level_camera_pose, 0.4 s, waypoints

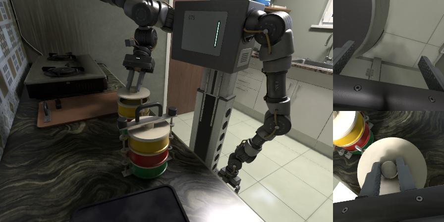R -111 234 623, -16 78 -60, -97 -1 25, 26. L 396 864 693, -7 100 -7, 55 -2 -84, 110. Base. Camera 1287, 3 47 88, 100 -6 0
R472558406484578440403499525026 L599716423493600493555498416110 B500500500

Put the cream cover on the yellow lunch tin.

R472565406484578440403499525000
